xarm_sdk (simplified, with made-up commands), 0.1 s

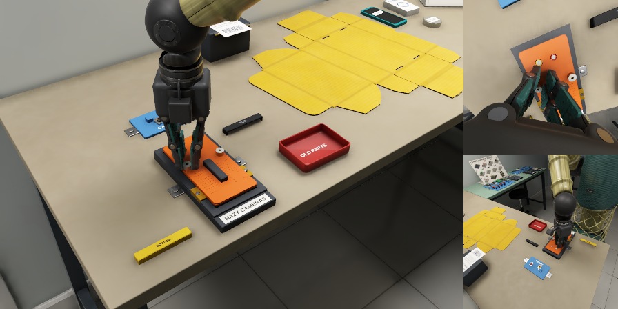R 754 106 48, 0 -1 -100, -50 -86 1, 14. Base. Camera 205 328 536, 67 -37 -64, -48 -88 1
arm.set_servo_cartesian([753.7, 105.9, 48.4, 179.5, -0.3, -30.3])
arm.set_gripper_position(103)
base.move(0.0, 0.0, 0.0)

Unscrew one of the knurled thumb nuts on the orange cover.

arm.set_servo_cartesian([755.0, 112.1, 48.6, 179.8, 0.2, -10.3])
arm.set_gripper_position(67)
